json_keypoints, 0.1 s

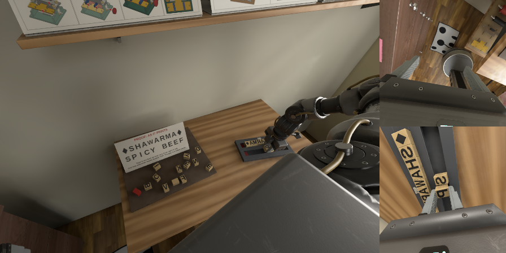R 289 -661 49, 13 -6 -99, -90 42 -14, 29. L 399 345 204, 0 0 -100, 0 -100 0, 110. Base. Head -35 47. Camera 115 -46 744, 56 -39 -73, -57 -82 0
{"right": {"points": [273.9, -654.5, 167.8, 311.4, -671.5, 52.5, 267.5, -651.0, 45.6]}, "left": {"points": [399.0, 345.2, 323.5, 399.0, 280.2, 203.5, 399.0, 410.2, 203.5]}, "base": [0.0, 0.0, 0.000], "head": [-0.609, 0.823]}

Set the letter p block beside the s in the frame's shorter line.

{"right": {"points": [272.3, -658.5, 160.7, 302.5, -672.0, 43.6, 265.8, -654.7, 39.2]}, "left": {"points": [399.1, 345.2, 323.6, 399.1, 280.1, 203.6, 399.1, 410.1, 203.6]}}
